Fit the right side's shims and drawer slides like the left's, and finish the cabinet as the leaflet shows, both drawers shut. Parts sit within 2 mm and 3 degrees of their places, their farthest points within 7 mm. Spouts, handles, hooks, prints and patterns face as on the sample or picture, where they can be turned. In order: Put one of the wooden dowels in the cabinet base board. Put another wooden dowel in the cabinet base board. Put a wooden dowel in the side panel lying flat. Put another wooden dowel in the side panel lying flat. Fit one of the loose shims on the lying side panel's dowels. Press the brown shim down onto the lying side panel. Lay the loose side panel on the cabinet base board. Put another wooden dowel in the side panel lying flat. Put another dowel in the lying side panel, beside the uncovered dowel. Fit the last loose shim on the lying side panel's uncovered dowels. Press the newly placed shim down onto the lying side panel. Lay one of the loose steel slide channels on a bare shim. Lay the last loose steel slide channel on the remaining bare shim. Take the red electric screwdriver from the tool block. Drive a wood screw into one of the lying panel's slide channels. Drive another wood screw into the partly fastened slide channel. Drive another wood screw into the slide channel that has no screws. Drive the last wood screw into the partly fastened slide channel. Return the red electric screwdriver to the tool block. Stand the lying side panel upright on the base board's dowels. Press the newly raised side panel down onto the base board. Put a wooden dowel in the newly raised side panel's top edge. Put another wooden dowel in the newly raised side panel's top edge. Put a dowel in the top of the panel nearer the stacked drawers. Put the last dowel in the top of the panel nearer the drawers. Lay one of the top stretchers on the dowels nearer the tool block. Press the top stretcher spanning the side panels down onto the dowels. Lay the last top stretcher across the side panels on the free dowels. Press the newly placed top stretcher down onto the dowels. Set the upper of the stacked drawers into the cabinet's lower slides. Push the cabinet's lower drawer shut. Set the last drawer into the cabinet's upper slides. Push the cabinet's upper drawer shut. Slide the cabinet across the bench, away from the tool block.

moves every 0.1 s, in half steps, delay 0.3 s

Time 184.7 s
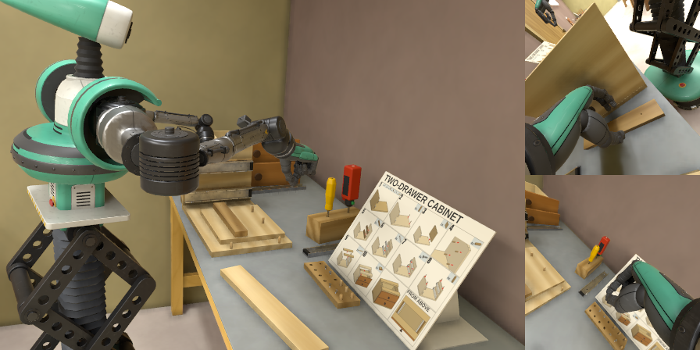C516 R524589549508595530573474564000t514540624i517551625m506544568r490541561l479541555e463550444 L454640686502600494474506596050t515486625i523421625m506421625r490460566l479461560e383575670

hold
L502516499
L505530496
L505536496
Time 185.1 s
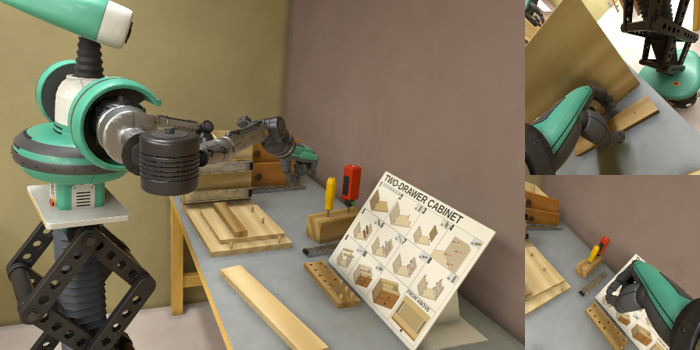C516 R524589549508595530573474564000t514540624i517551625m506544568r490541561l479541555e463550444 L453642686502600494476506597050t515486625i523421625m506421625r490460566l479461560e383576669

L503532498502500499500
L502526499
L500518500
L500510500
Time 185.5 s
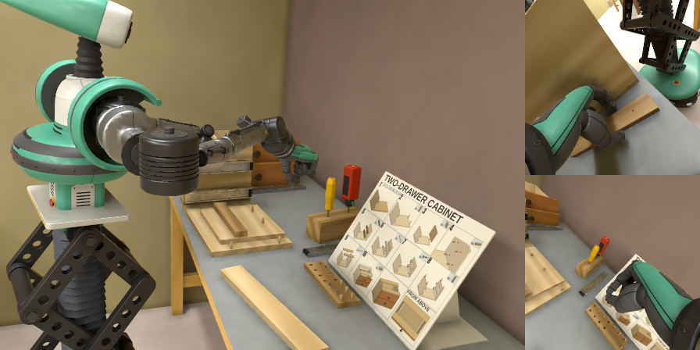C516 R524589549507595530573474564000t514540624i517551625m506544568r490541561l479541555e463550444 L454648685502600494476506597050t515486625i523421625m506421625r490460566l479461560e386578668

hold
hold
Lm500499500
hold
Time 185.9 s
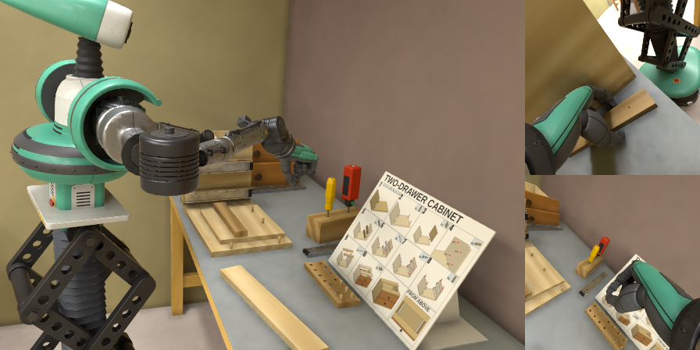C516 R524589549508595530573474564000t514540624i517551625m506544568r490541561l479541555e463550444 L454651685502600495476506597050t515486625i523421625m506421625r490460566l479461560e387579667

L500500497
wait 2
Lt500497500i500503500m500502500
Lt500495500i500505500m500505500
Lt500495500i500505500m500505500
Lt500495500i500505500m500505500
L500500500t500495500i500505500m500505500
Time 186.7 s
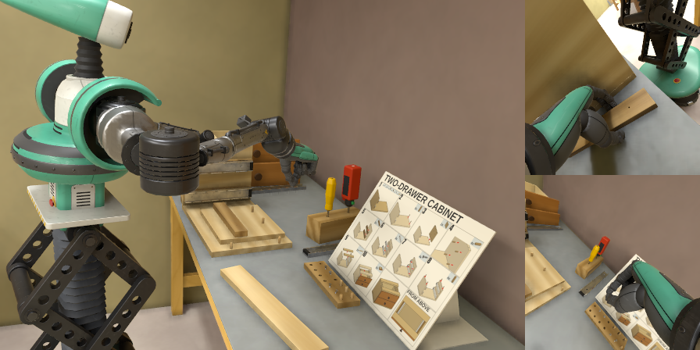C516 R524589549508595530573474564000t514540624i517551625m506544568r490541561l479541555e463550444 L454651685502600495476506597043t515483625i523424625m506425625r490460566l479461560e387579667

Lt500499500i500505500m500505500
Lt500499500i500501500m500501500
Lt501487497i500505499m500505498r500500499l500500499
Lt502476494i499509498m500509497r500500497l500500497
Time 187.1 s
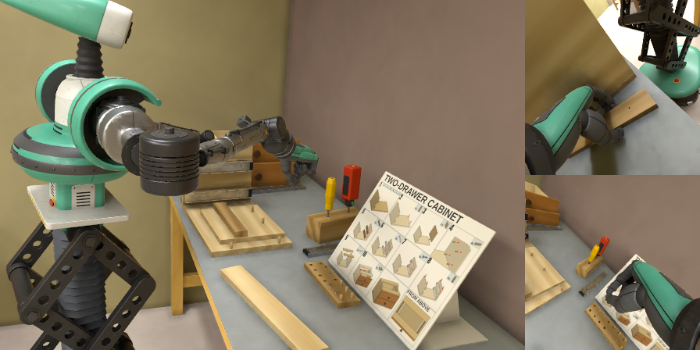C516 R524589549508595530573474564000t514540624i517551625m506544568r490541561l479541555e463550444 L455651685502600495476505597038t515481625i524429626m506429626r490460566l479461560e387579667

Lt502470491i498513496m500513495
Lr500500497l501499497
Lt502471491i499515496m499515495r500500497
Lr500500497l501499498
Lr500500497l500500498
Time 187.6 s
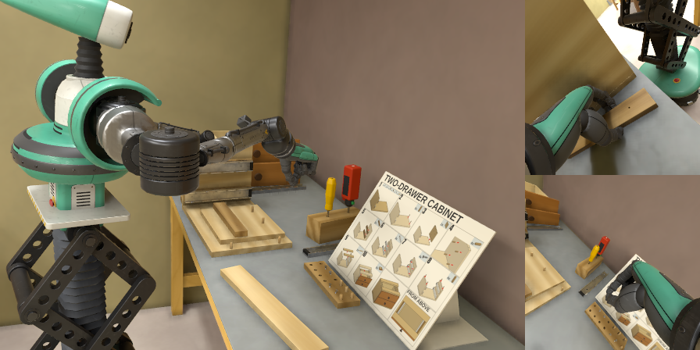C516 R524589549508595530573474564000t514540624i517551625m506544568r490541561l479541555e463550444 L454651685502600495476505597034t515478624i523429625m506429625r490460563l479460556e387579667

hold
L500498500r500499497l500500498
L498486501
L500474503
L498460507r499499499l500499498
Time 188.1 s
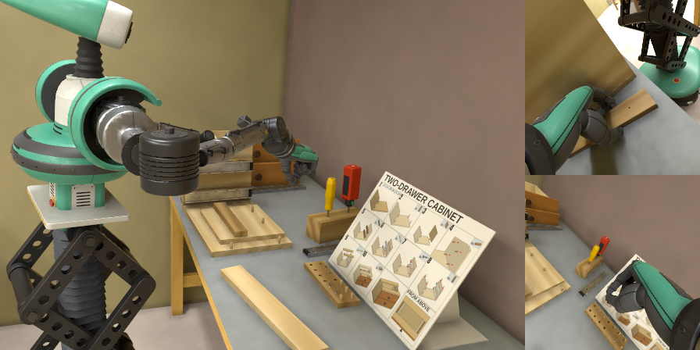C516 R524589549508595530573474564000t514540624i517551625m506544568r490541561l479541555e463550444 L455651685502600495476505597034t515478624i524429625m506429625r491460559l479460553e387579667

L494452509e485476514
L491444514
L489440516r500499499
L491438514
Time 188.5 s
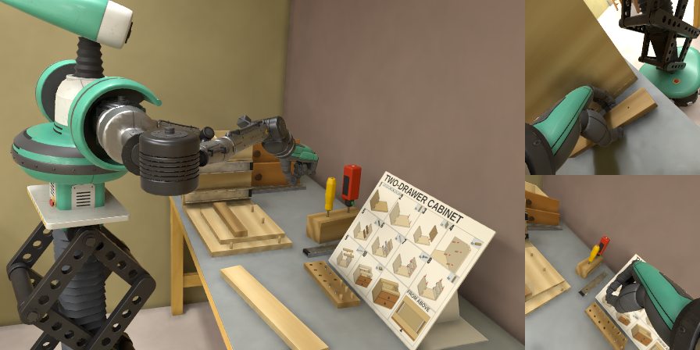C516 R524589549507595530573474564000t514540624i517551625m506544568r490541561l479541555e463550444 L454645686502600495476505597034t515478624i524429625m506429625r490459557l479459552e384576669

L492436513
L495436514
L496434511500498500500
L499422506500490500500
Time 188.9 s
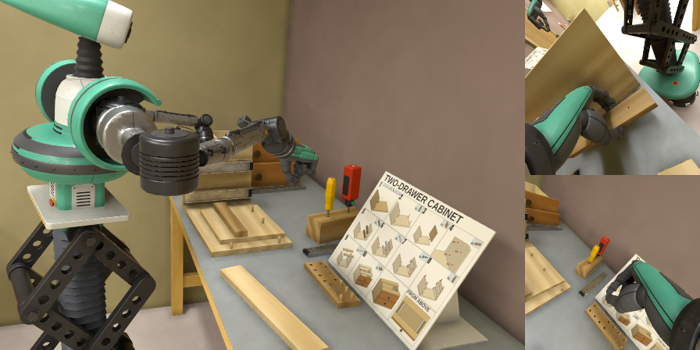C516 R524589549508595530573474564000t514540624i517551625m506544568r490541561l479541555e463550444 L452632689502600495476505597034t515478624i524429625m506429625r490458556l478459551e381572671

L500408503500480500500e470466513
L500396500500474500500e464462512
L499392498500472500500e466464511
L502390496500470500500e469466508
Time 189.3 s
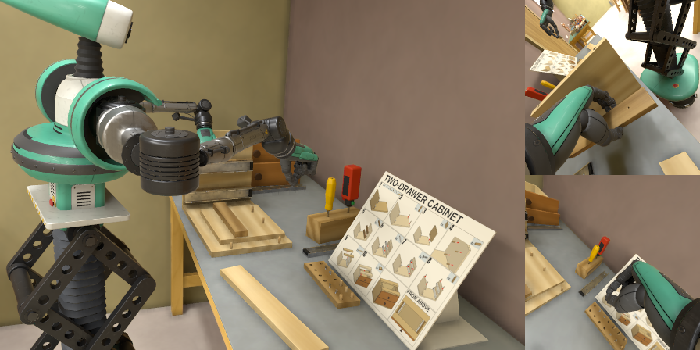C516 R524589549507595530573474564000t514540624i517551625m506544568r490541561l479541555e463550444 L452616691503600495469505595034t515478624i524429625m506429625r490458556l478459551e377566673

L506392491500470500500
L518400477499468498500
L530414460499466498500
L544436442500464500500
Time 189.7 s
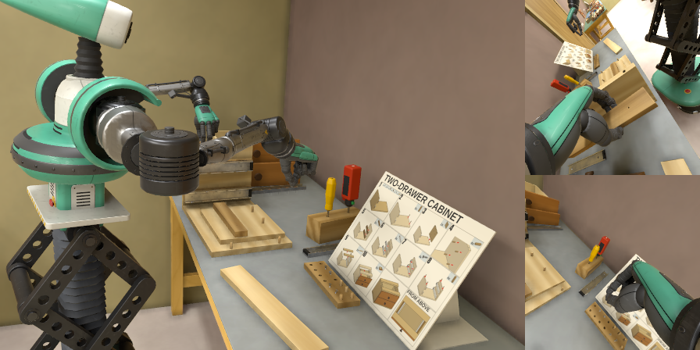C516 R524589549507595530573474564000t514540624i517551625m506544568r490541561l479541555e463550444 L452596690503600496452505588034t515478624i524429625m506429625r490458556l478459551e370559675

L556456428500466500500
L565478417500468500500
L567492413499470498500e517498500
L567498413499470498500e524496499
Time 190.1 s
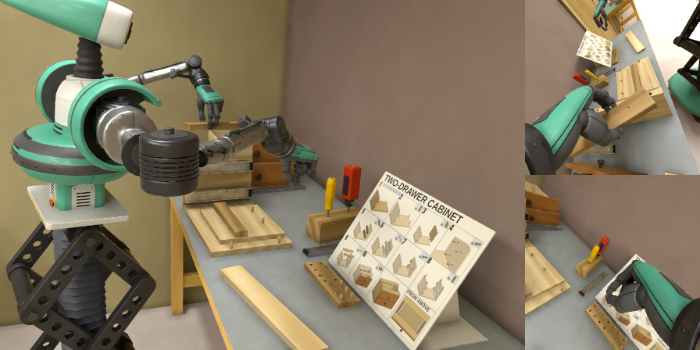C516 R524589549508595530573474564000t514540624i517551625m506544568r490541561l479541555e463550444 L459580681504600497433505574034t515478624i524429625m506429625r490458556l478459551e369556675

L565498414499472498500e532496499
L567500413499472498500e540498497
L567500413500472497500e551498495
L567498413502472499500e558494491
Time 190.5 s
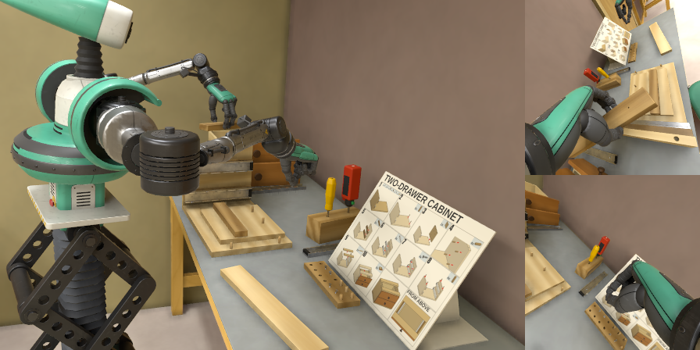C516 R524589549508595530573474564000t514540624i517551625m506544568r490541561l479541555e463550444 L473578663504600497418505558034t515478624i524429625m506429625r490458556l478459551e374556675

L567500413500472500500e563492488
L567500413499470498500
L567502415500470497500
L565512417502468499500t503471491i498515496m500515494r500499500
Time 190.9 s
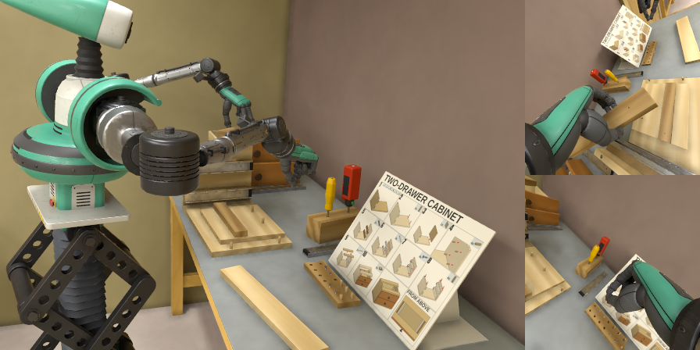C516 R524589549508595530573474564000t514540624i517551625m506544568r490541561l479541555e463550444 L486578645504600498409505540034t515478624i524429625m506429625r490458556l478459551e386555673

L561528422500466500500
L551552435500466500500
L539574451502464499500e545518474
L521592472502466499500e530526480
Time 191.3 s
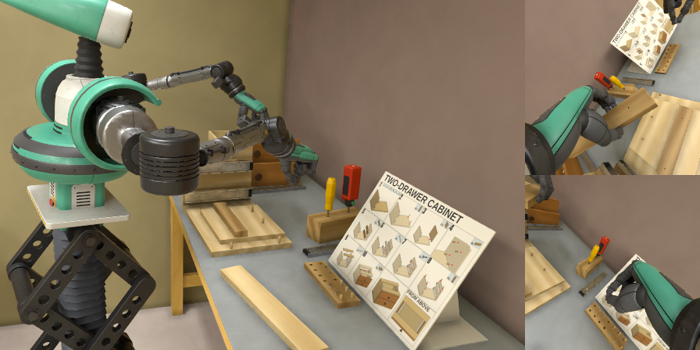C516 R524589549508595530573474564000t514540624i517551625m506544568r490541561l479541555e463550444 L502581626505600499401505516034t516478624i524429625m507429625r490457556l478459551e401554668

L509604486500468500500e516536485
L502610496500470500500e510544487
L499608498500470500500e508546487
L498608501500472500500e508548484
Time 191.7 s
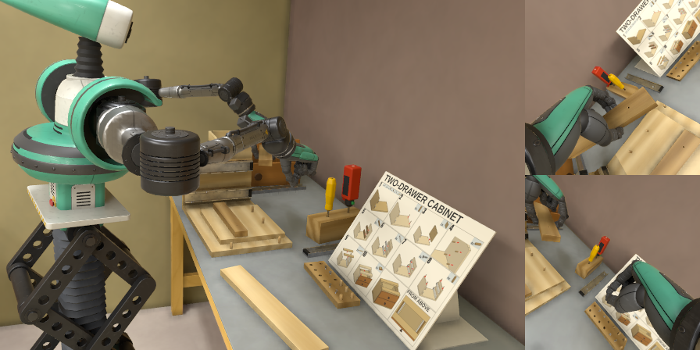C516 R524589549507595530573474564000t514540624i517551625m506544568r490541561l479541555e463550444 L507599618505600500400505493034t516478624i524429625m507429625r490457556l478459551e409559663

L499604498502474499500e507548480
L499592498502478499500e507544480
L499574498500482500500e507536482
L498556501500490500500e505526486
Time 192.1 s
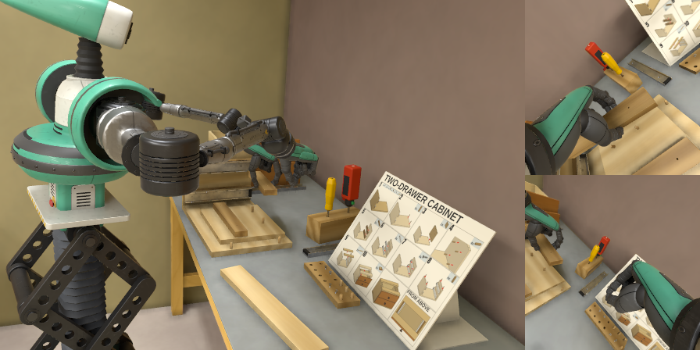C516 R524589549508595530573474564000t514540624i517551625m506544568r490541561l479541555e463550444 L508619618505600501403505475034t516478624i524429625m507429625r490457556l478459551e410569660

L500538500
L500520500
hold
hold
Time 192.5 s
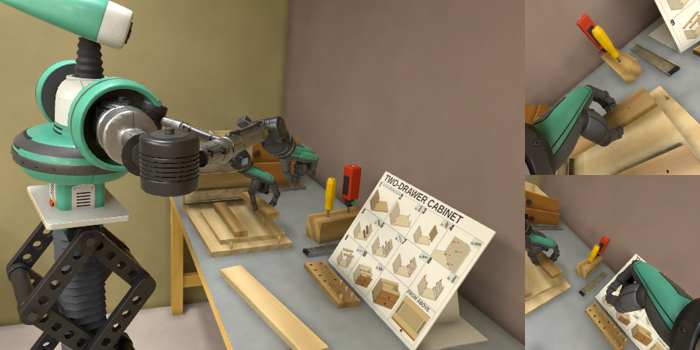C516 R524589549508595530573474564000t514540624i517551625m506544568r490541561l479541555e463550444 L507634618505600502407505465034t516478624i524429625m507429625r490457556l478459551e411575657

L498498501
hold
hold
L501502502508500504500
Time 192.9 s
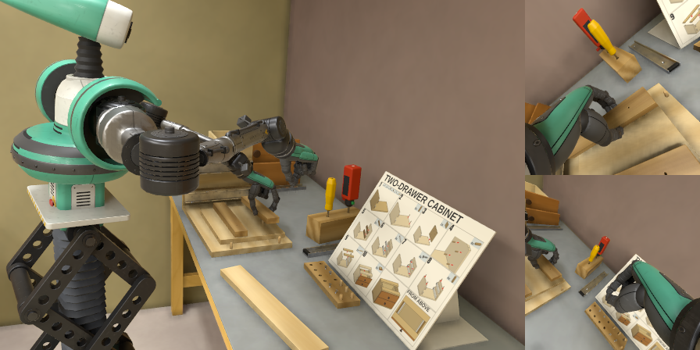C516 R524589549507595530573474564000t514540624i517551625m506544568r490541561l479541555e463550444 L507635618505600502406505465034t516478624i524429625m507429625r490457556l478459551e411575656

L502506503513500508500
L503506500
hold
hold
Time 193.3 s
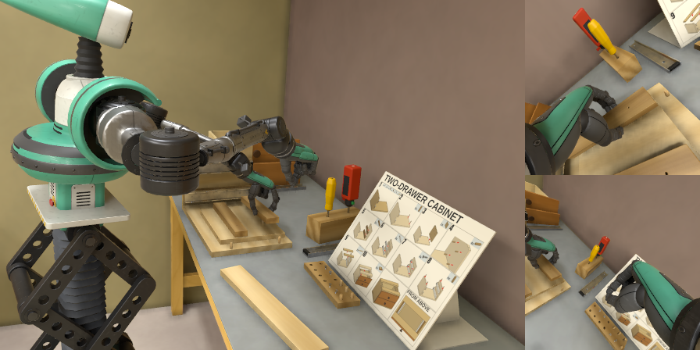C516 R524589549508595530573474564000t514540624i517551625m506544568r490541561l479541555e463550444 L507636619503600505406505465034t516478624i524429625m507429625r490457556l478459551e413575655

L498500501
hold
hold
L500502500501500502500
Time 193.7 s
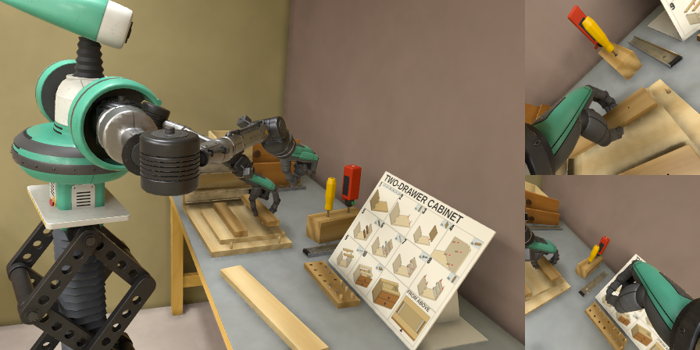C516 R524589549508595530573474564000t514540624i517551625m506544568r490541561l479541555e463550444 L508637619501600507406504465034t516478624i524429625m507429625r490457556l478459551e413575655

L500504500503500500500
L499506498
L499506498
hold
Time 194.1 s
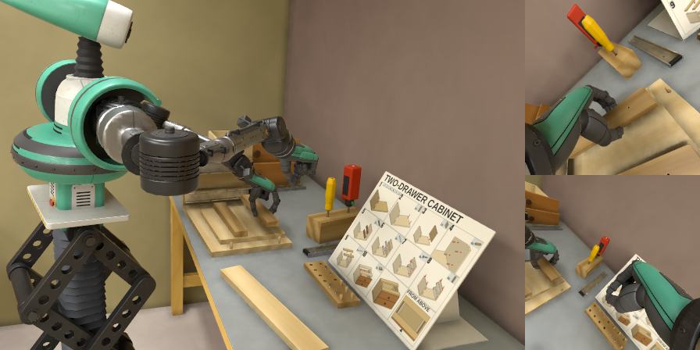C516 R524589549507595530573474564000t514540624i517551625m506544568r490541561l479541555e463550444 L508638619501600508406504465034t516478624i524429625m507429625r490457556l478459551e413575654

hold
hold
L500504500
L500506500
L500510500
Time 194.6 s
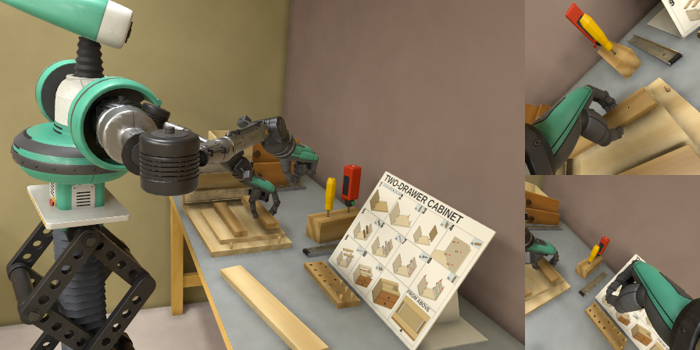C516 R524589549507595530573474564000t514540624i517551625m506544568r490541561l479541555e463550444 L508638619501600508406504465034t516478624i524429625m507429625r490457556l478459551e414576654

L500512500
hold
hold
hold
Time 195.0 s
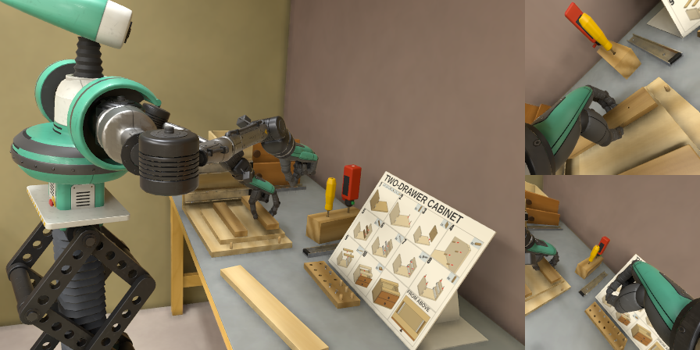C516 R524589549508595530573474564000t514540624i517551625m506544568r490541561l479541555e463550444 L508639619502600509406505465034t516479624i524430625m507429625r490457556l478459551e414576654

Lt503472492i498514497m499514495
L500506500t501486497i499507499m500507498
L500504500t500501500i501500500m501500500
Li500499500m500499500
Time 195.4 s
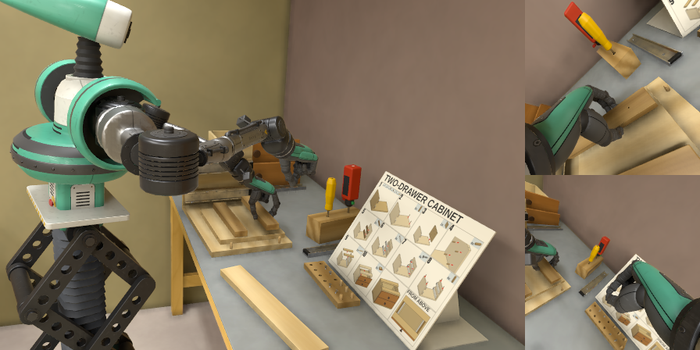C516 R524589549508595530573474564000t514540624i517551625m506544568r490541561l479541555e463550444 L508639619502600508406505465034t516479624i524430625m507429625r490457556l478459551e414577654

Lt500501500i500498500m500498500
Lt500501500i500498500m500498500
Lt500502500i500497500m500497500
Lt500506500i500494500m500494500r500502504l501502502
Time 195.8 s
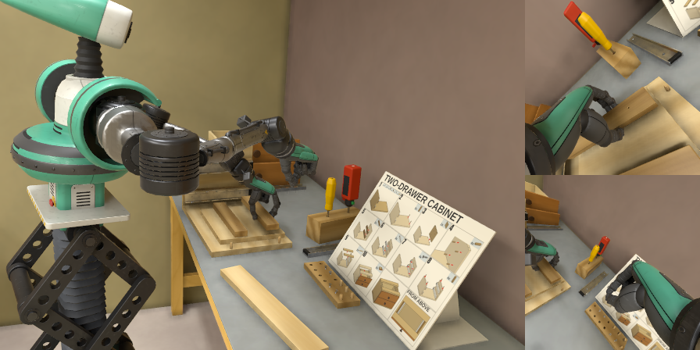C516 R524589549507595530573474564000t514540624i517551625m506544568r490541561l479541555e463550444 L508640619501600509406504465038t516481624i524428625m507428625r490457556l478459551e414577654

Lt500505500r500501503l500502505
L500498500t499503500r500503504l500501504
Lt499500500m499499500r500501505l500500503
L498496501i499499500
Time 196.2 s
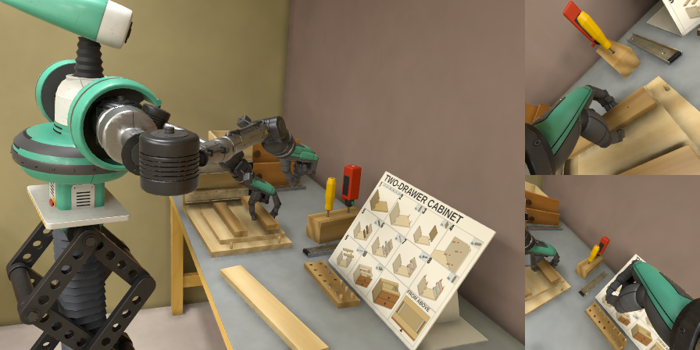C516 R524589549508595530573474564000t514540624i517551625m506544568r490541561l479541555e463550444 L508640619501600509406504465050t516486624i524422625m507422625r490458559l478461554e414577654

L498484501r500499503l500500502
L500472500r500500502
L500464500r500500502l500500502
L500466500
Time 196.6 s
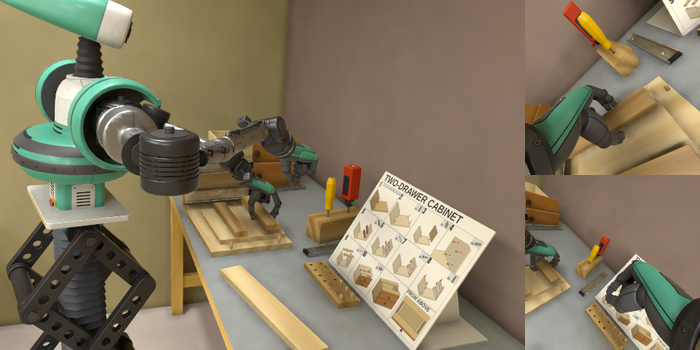C516 R524589549508595530573474564000t514540624i517551625m506544568r490541561l479541555e463550444 L508639619501600509406504465050t515486624i524421625m506421625r490460564l478460556e413576654

L500478500l501500502e504484505
hold
hold
hold
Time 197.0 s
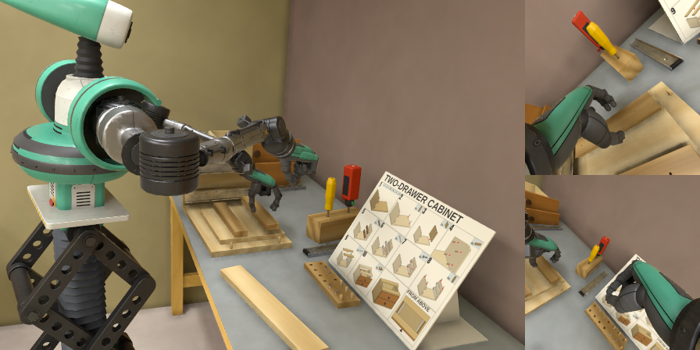C516 R524589549508595530573474564000t514540624i517551625m506544568r490541561l479541555e463550444 L508633619501600508406504465050t515486624i523421625m506421625r490460566l478461559e414573655

L496500505498500501500t500494500i500505500m500506500
L496500511497500500500t500489500i500511500m500511500
L495500514497500500500t500488500i500512500m500512500
L496500511497500500500t500489500i500512500m500512500
L496500511t500490500i500505500m500505500
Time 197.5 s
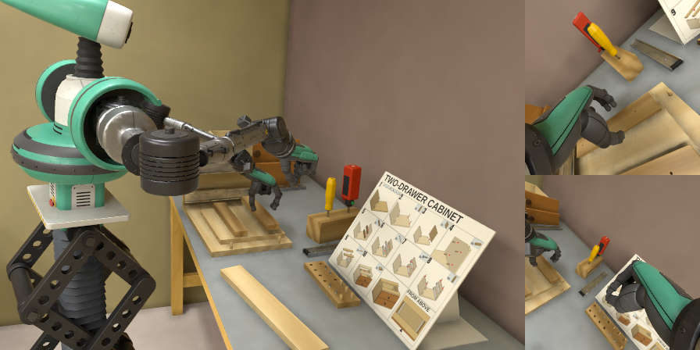C516 R524589549508595530573474564000t514540624i517551625m506544568r490541561l479541555e463550444 L507633620501600508406504465044t515483624i523424625m506425625r490460566l479461559e413573656

L494502512497500502500t500496500i500505500m500505500
L494502512t500496500i500504500
L495500514497500500500t501494498i500504499m500505499
L494500512497500500500t500498500i500501500m500501500
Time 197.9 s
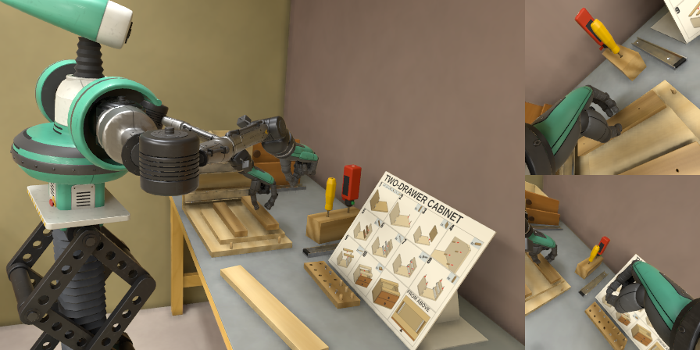C516 R524589549508595530573474564000t514540624i517551625m506544568r490541561l479541555e463550444 L506633622501600506406503465017t515469625i523437625m506437625r490460566l479461559e411573658

L494500512497500500500
L496500511497500500500
L497500512497500500500
L495502514
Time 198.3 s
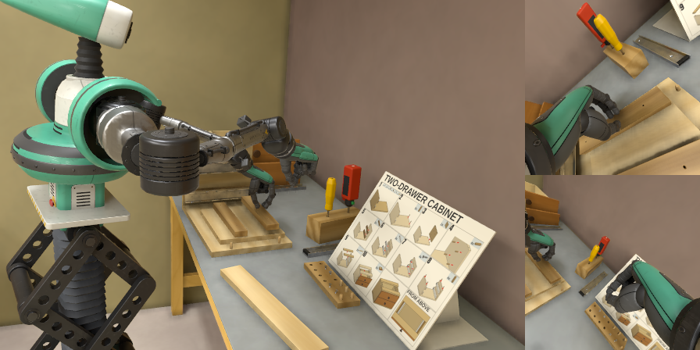C516 R524589549508595530573474564000t514540624i517551625m506544568r490541561l479541555e463550444 L505633625501600504406502465011t515466624i523439625m506440625r490460566l479461559e409573659

L495500514498500501500
L495500514497500502500
L495500514496500501500
L494502512
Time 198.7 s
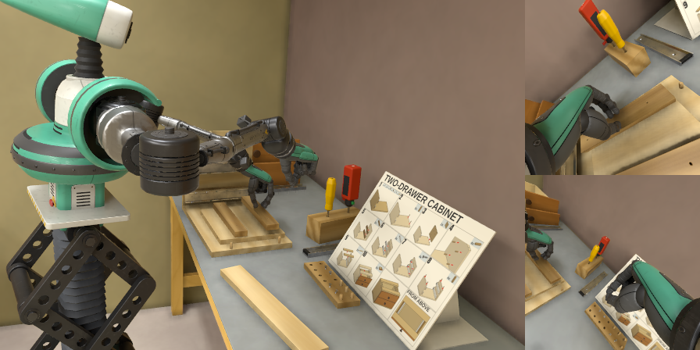C516 R524589549508595530573474564000t514540624i517551625m506544568r490541561l479541555e463550444 L504633627501600503406502465012t515467625i523439625m506440625r490460566l479461559e407573660

L496500511497500500500
L498500507
hold
hold
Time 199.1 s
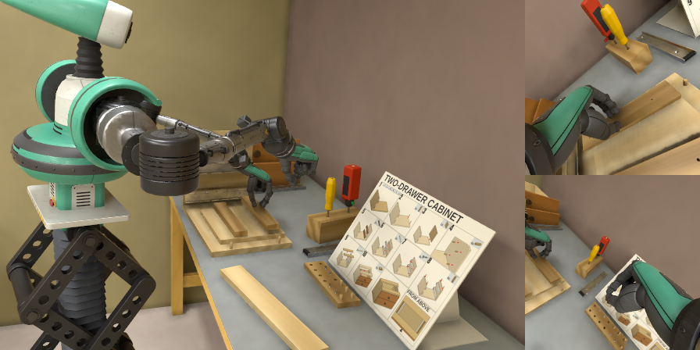C516 R524589549508595530573474564000t514540624i517551625m506544568r490541561l479541555e463550444 L503634629500600500406500465012t515467625i523439625m506440625r490460566l479461559e405573662

hold
L500508500
L500514500
L499520498
L499522498
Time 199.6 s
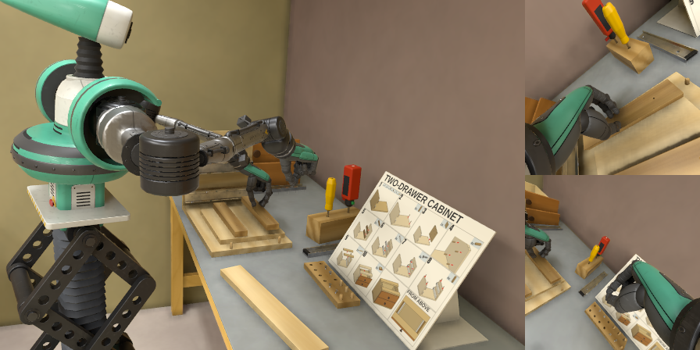C516 R524589549508595530573474564000t514540624i517551625m506544568r490541561l479541555e463550444 L503634630500600499406500465012t515467625i523439625m506440625r490460566l479461559e405573662

L497528500
Rt501503499 L497532500i500501500
Lt501500500
L498526501
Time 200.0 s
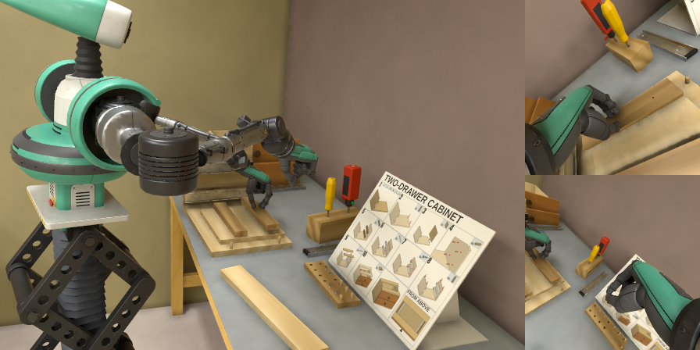C516 R523588549508595530573474564000t514540624i517551625m506544568r490541561l479541555e463550444 L503636630501600499406500465012t514466624i523439625m506440625r490460566l479461559e405574661

Lm501500500
Lt502500500
L497524500
L497532500i501500500m500499500
L497538500
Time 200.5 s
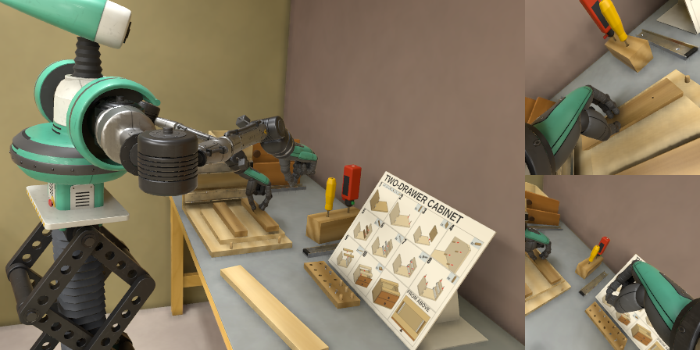C516 R523589549508595530573474564000t514540623i517551625m506544568r490541561l479541555e463550444 L503637630501600499406501465012t514467624i523440625m507440625r490460566l479461559e405575661

L497538500t503500501
hold
hold
Lt503500501
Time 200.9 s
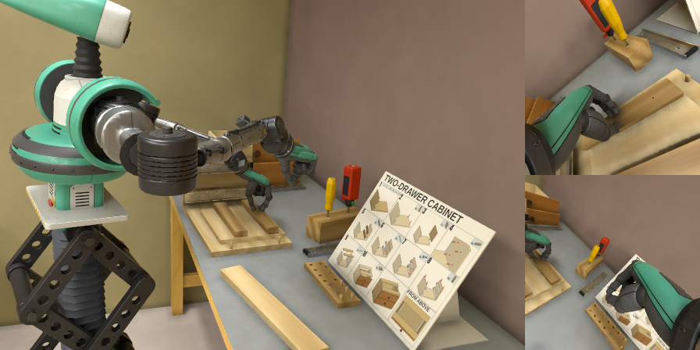C516 R523588549508595530573474564000t514540623i517551625m506544568r490541561l479541555e463550444 L503638630501600499406501465012t514467624i524440625m507440625r490460566l479461559e405575661

L497528500i500499500
L497508500t504500501e501494502
L498490504
L494486522i499500500
L485488544t500501500i499501500
L476494555t498500499
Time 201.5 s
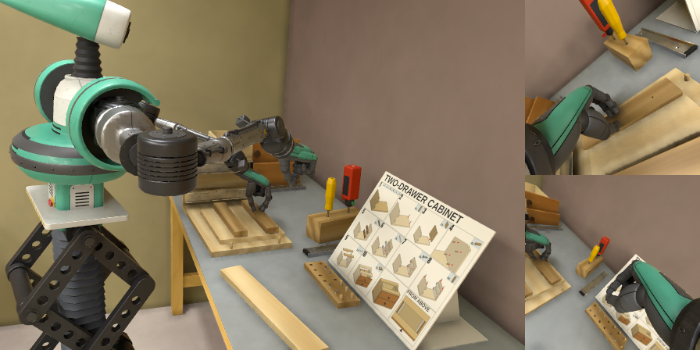C516 R524589549508595530573474564000t514540623i517551625m506544568r490541561l479541555e463550444 L503638630500600499406499465011t516465625i524439625m507439625r490460566l479461559e405574661

L478498554
L486506535t498500500
L495514514
L500522500
